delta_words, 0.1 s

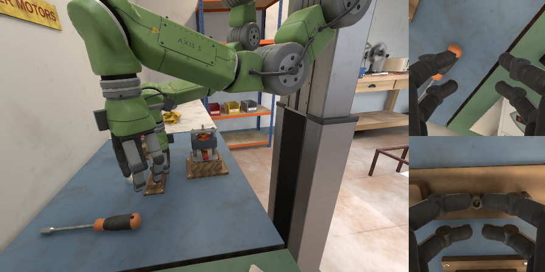R -167 342 551, 0 100 0, -12 0 99, 9, tips 19 -12 130, 18 13 130, -18 12 130, -18 -13 131. L -135 193 306, 0 100 1, 63 0 -77, 45, tips 18 30 146, 18 -31 147, -18 -30 146, -18 30 147. Base. Camera 1174, -2 37 93, 100 6 0

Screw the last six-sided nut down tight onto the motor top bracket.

R right 0 close 7t500502500i500495500m500495500r500505500 L right 0 close 1t500499500i500501500m500501500r500500500 B500500500
